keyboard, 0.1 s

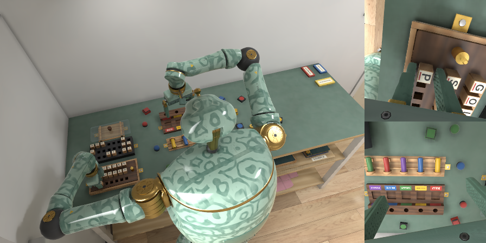R -64 820 742, 0 100 0, -89 0 -46, 110. L -471 1094 532, -1 100 0, -24 0 97, 26. Base. Camera 1140, -5 77 63, 100 6 0

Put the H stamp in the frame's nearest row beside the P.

L> r6 z7
